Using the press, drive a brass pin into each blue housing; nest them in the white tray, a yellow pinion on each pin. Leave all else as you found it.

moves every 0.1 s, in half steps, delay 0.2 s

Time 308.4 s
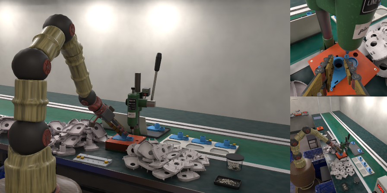C511 R478625654559571538555499416028e422499557

R452468454501496499500
R436448434500492497500
R441446418500486497500
R457456415500482500500
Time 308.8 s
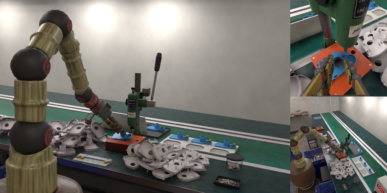C511 R471620647559570540557499418016e417494548

R476486430500484503500
R490500463
R499504490499498501500
hold
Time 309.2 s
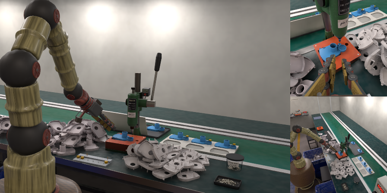C511 R464614634555570546565500424016e415490532

hold
hold
R496478493500500500540
R490460490500500500540
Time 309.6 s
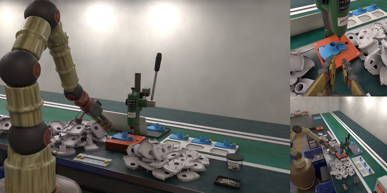C511 R464615634555570545565499424016e415490532

R482432484500500500540
R478418477500500500540
R477412478500500500540
R481424479500500500540
